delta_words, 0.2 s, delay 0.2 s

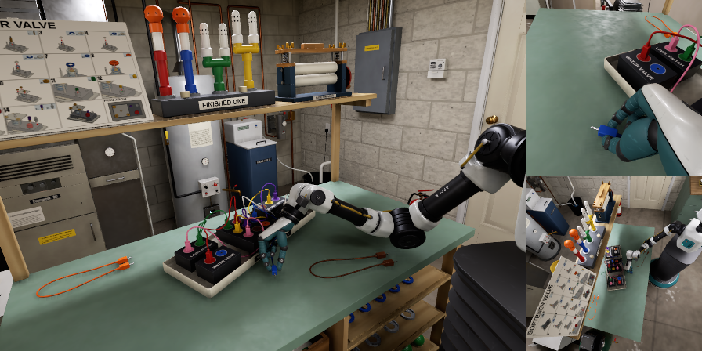R 0 513 708, 2 87 -49, -100 0 -3, 3, tips 15 34 125, 16 59 126, 6 43 70, -10 40 62, -21 39 57. Base. Camera 547, -2 32 95, 100 6 0

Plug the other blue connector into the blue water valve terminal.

R right 12 down 21 near 16 tipnear 17 ccw 1 tipright 1 close 3t501505499i501495499m500500500r500500500l500500500 B500500500
